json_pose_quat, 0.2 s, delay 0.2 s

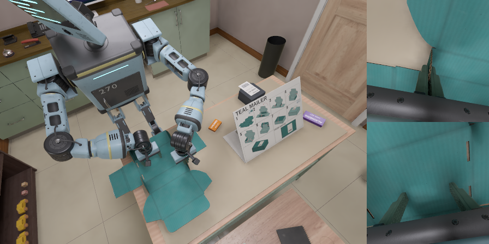R 445 -24 23, 0 0 -100, -3 -100 0, 85. L 568 120 61, -1 2 -100, -1 -100 -2, 3. Base. Camera 948 -18 917, -56 24 -79, 50 86 -10
{"right": {"position": [0.445, -0.024, 0.023], "rotation": [0.002, -1.000, 0.014, -0.001], "gripper": 0.085}, "left": {"position": [0.568, 0.120, 0.061], "rotation": [0.008, -1.000, 0.003, 0.007], "gripper": 0.003}, "base": [0.000, 0.000, 0.000]}

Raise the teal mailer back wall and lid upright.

{"right": {"position": [0.446, -0.025, 0.010], "rotation": [0.006, -1.000, 0.018, 0.000]}, "left": {"position": [0.522, 0.119, 0.069], "rotation": [0.005, -0.999, 0.007, -0.047], "gripper": 0.004}}
